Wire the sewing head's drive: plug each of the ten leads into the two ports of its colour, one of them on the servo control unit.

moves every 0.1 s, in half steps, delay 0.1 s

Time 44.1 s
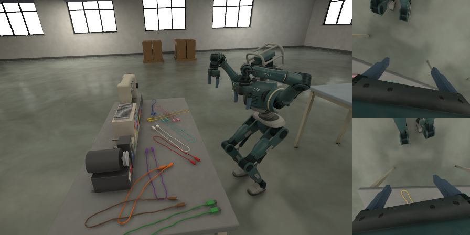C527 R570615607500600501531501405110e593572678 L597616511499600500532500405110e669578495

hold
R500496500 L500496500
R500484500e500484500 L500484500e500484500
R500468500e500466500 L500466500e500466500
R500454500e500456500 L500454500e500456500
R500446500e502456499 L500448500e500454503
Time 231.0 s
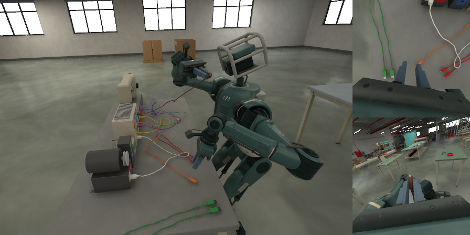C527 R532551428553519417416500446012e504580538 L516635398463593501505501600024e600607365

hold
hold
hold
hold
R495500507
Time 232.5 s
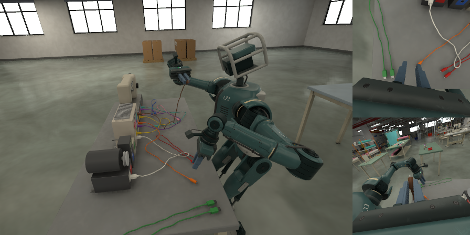C527 R511568470529526408405500470012e503591582 L516635398463593501505501600024e600607365

R452556603510530502500
R452556603510532502500e572516599
R451556602511534501500
R453556600511534501500
R453556600511536501500
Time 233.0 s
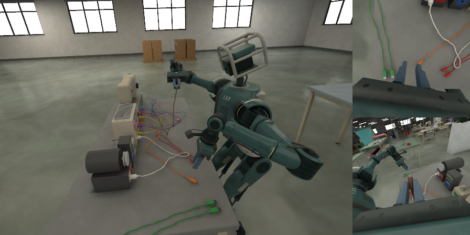C527 R497585502497535407400500503012e526599615 L516635398463593501505501600024e600607365

R451556602511536498500
R452556603511536498500
R451556602511538498500
R451556602510540496500
R453556600510538494500
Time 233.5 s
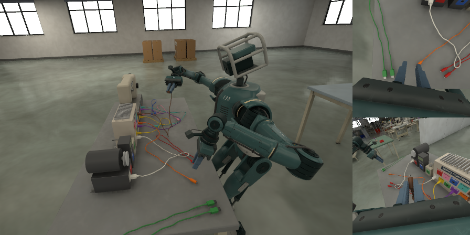C527 R484599527469544416406500535012e544602627 L516635398463593501505501600024e600607365

R452556603510538494500
R451556605510538494500
R451556605510538494500
R451556605509538495500
R451556605508538493500
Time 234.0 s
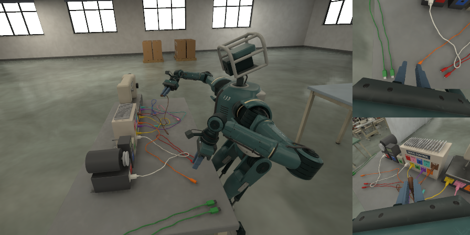C527 R470616558442554438427500568012e563604632 L516635398463593501505501600024e600607365

R451556605509536492500
R451558605506536492500
R451558605506534492500
R452556606506532492500
R452556606505532493500
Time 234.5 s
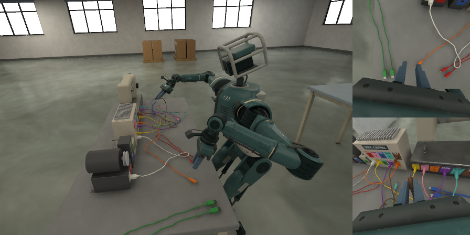C527 R457631584431561461450500587012e566604633 L516635398463593501505501600024e600607365

R452558606503530492500
R449558606503528492500
R447558606503526495500
R444560603503524495500
R442560594502522496500e444514485 Le499500498
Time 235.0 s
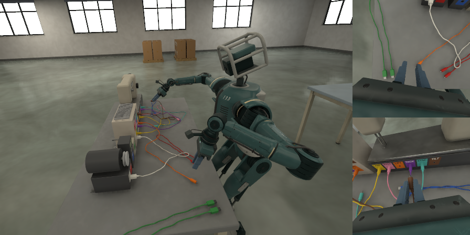C527 R443647614428567481475500597012e559606631 L516635398463593501505501600024e600607365

R440556580502518496500e436514482
R439546561500512497500
R448536535502508499500
R459526514
R474512504
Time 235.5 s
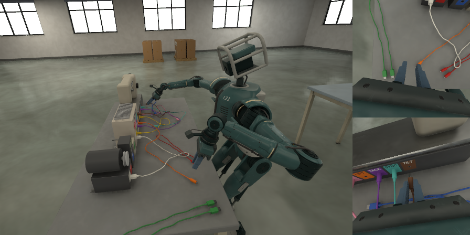C527 R429660631429569491487499599012e543611626 L516635398463593501505501600024e600607365

R487504501500500500500
R494502500
hold
hold
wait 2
R488500495500500497500
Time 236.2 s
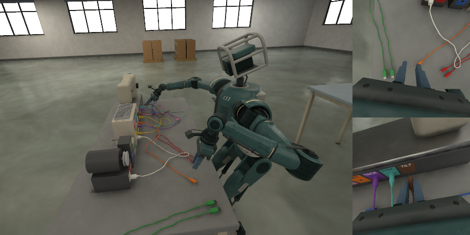C527 R426662631429569491487499599012e539612624 L516635398463593501505501600024e600607365

R478500490499502496500
R479502492499502496500
R485500498
R489500499
R489500499
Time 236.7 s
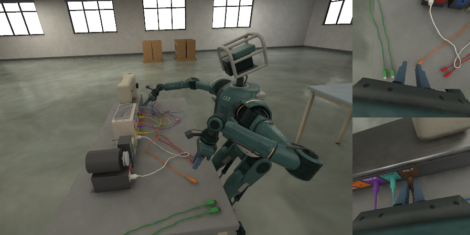C527 R422662630430571491488500599012e533613621 L516635398463593501505501600024e600607365

R486500499
R483498496
R480500496
R478500496
R472500495
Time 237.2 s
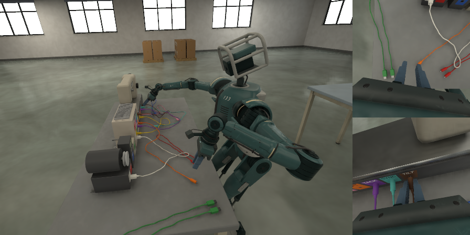C527 R420662630431572491488500599012e531613619 L516635398462593501505501600024e600607365

R469500495
hold
hold
R490500498
R502500499
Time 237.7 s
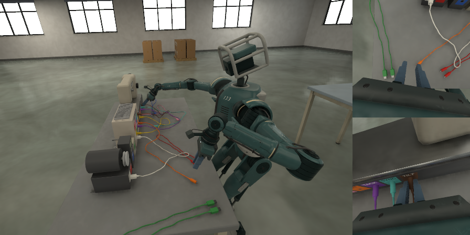C527 R419662629432573491488500599012e529613618 L517635398462593501505501600024e600607365

R503500497
hold
hold
R500498497500498500517
hold
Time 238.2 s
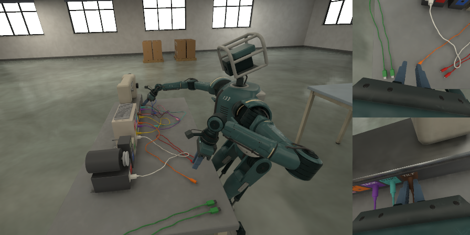C527 R419662629430571492488500599012e531613619 L516635398463593501505501600024e600607365

hold
hold
R503500500
R506494500
R511482498
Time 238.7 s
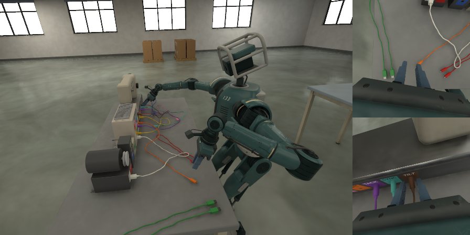C527 R420662629431571491488500599029e531613619 L516635398463593501505501600024e600607365

R528454489500496500500
R545430479500492500500
R557410465500488500500
R563402453499482498500
R563402444499478498500
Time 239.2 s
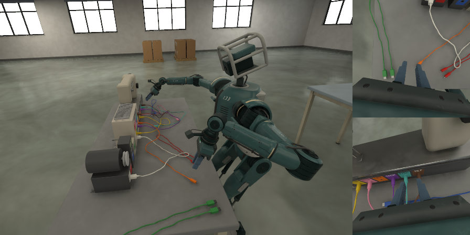C527 R432642622432571485479500598029e545606627 L516635398463593501505501600024e600607365

R563404439500474497500
R562406435500472497500
R561410430499470498500
R561414425499468498500
R560416420502466499500
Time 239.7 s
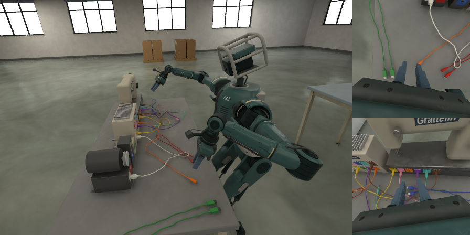C527 R448619606437572470457500590029e553604630 L516635398463593501505501600024e600607365

R558420417502464499500
R558426414500464497500
R558432409500462497500e485480492
R556438403499462498500e476480491
R554444401500462500500e467482487
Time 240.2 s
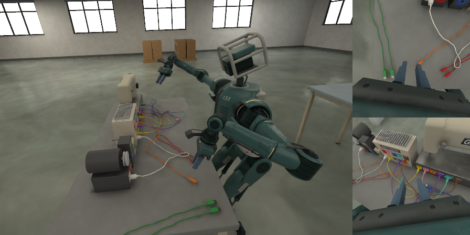C527 R464599583451574453430499572029e551600629 L516635398463593501505501600024e600607365

R552454398502460499500e461482483
R549458395502460499500e459478480
R551466391502460499500
R548474391502460499500
R547482390502460499500
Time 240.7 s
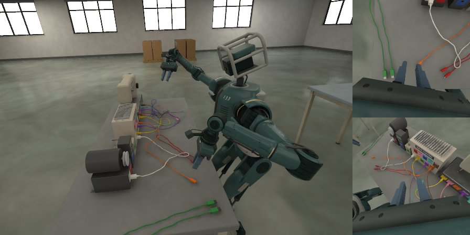C527 R478587554472575440409499541029e541595624 L516635398463593501505501600024e600607365

R544488389502460499500
R543496388502460499500
R543502388500460500500e448478453
R541510386500462500500
R540516388500462500500
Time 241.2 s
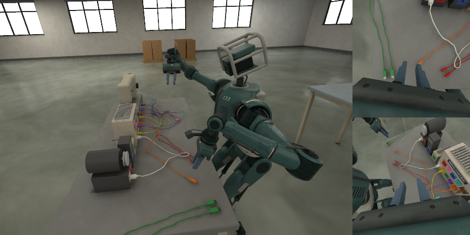C527 R490586524497576435400499505029e525589613 L516635398463593501505501600024e600607365

R538524389500462500500
R537532393500464500500
R535540395503464500500
R534548396503464500500
R533556399500466500500e458510419
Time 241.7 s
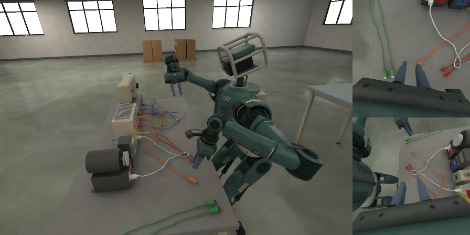C527 R502596491522578441406500466029e507588588 L516635398463593501505501600024e600607365

R533562404500468500500
R533568407501468502500
R530576410501470502500
R528582414498472501500
R528586417498474501500
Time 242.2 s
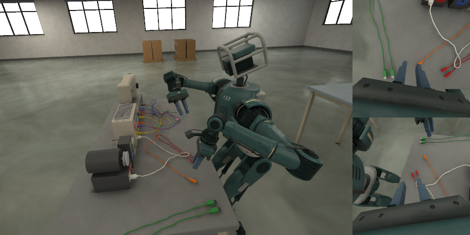C527 R510613467537578449419500442029e499593569 L516635398463593501505501600024e600607365

R528590420501476502500
R528594422501478502500
R526596429501480502500
R522590438500484500500
R518578447498488501500
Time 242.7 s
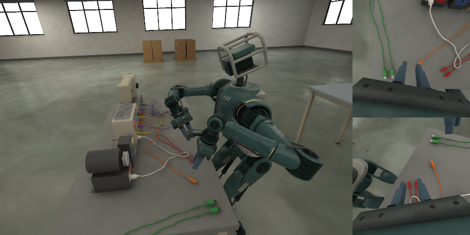C527 R519641445547579460435501424029e499608541 L516635398463593501505501600024e600607365

R512560463498492501500
R510542475
R504526486
R500512494
hold
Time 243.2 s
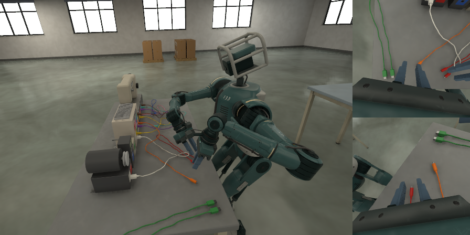C527 R521651438548579461438500422029e500613535 L516635398463593501505501600024e600607365

hold
hold
B502502500
B507508500
B513517500
B518524500
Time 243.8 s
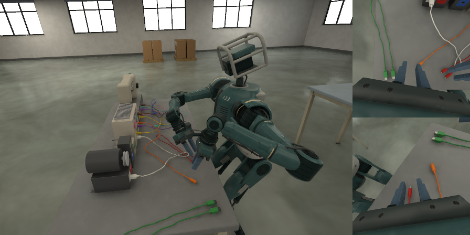C527 R519651436548578461438499422029e499614533 L515635396463593501505501600024e599607364

B521528500
B522529500
B520527500
B517521500
B511514500
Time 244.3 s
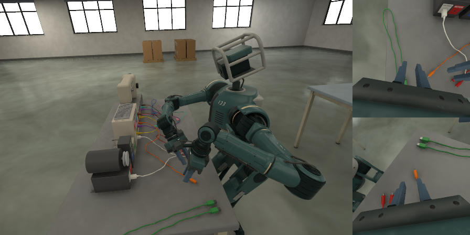C527 R509652419548579461438500422029e489614515 L504635378463593501505500600024e589607345

hold
hold
hold
hold
hold
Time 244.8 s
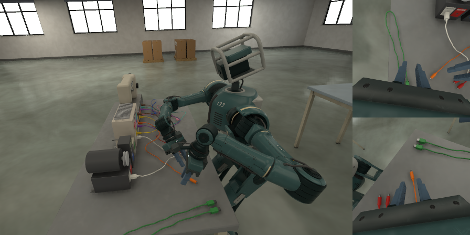C527 R508651418548579461438500422029e488614514 L504635377463593501505501600024e588607344

hold
hold
R500530497
R500556494
R502552496
R500534497
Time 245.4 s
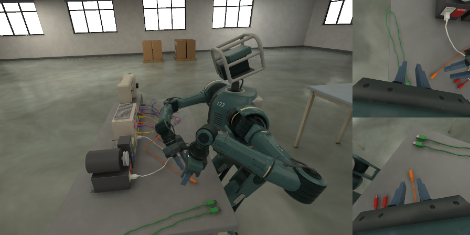C527 R508659417548578461438500422029e489618513 L504635377463593501505501600024e588607344

R502520499
R500510500
R500504500
hold
hold
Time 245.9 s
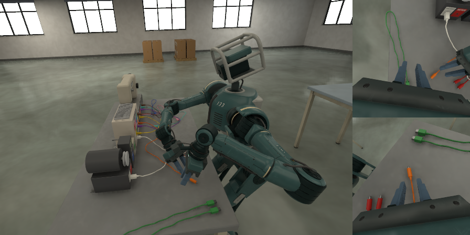C527 R509663417548578461438500422029e489620513 L504635377463593501505501600024e588607344

hold
R508502493500498500500
R518504487
R530512476
R536522471
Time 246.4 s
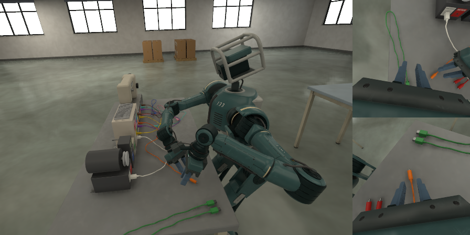C527 R512664414549578462438500421029e490620510 L504635377463593501505501600024e588607344

R531530478
R518534487
R506524495
R502512499500500500471
R500506500
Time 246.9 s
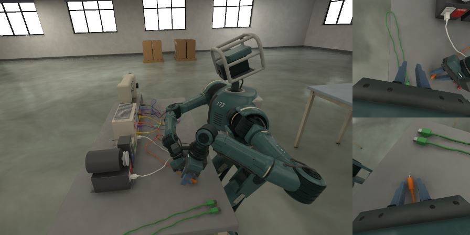C527 R517670410549578461438500421029e492623507 L504635377463593501505501600024e588607344

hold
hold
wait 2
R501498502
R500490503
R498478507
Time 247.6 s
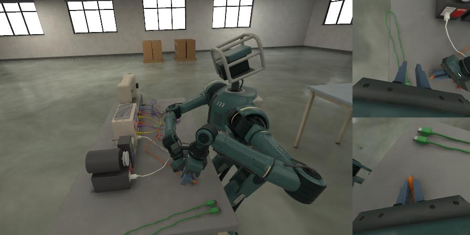C527 R517671410549579462438500421012e492623507 L504635377463593501505501600024e588607344

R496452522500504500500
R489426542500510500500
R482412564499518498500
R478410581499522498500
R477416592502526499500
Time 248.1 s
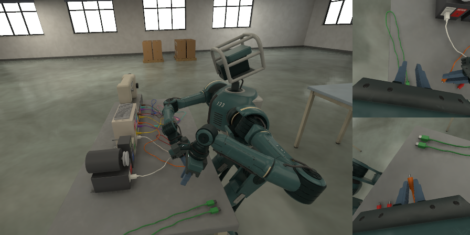C527 R514653422544578456430499428014e486613524 L504635377463593501505501600024e588607344

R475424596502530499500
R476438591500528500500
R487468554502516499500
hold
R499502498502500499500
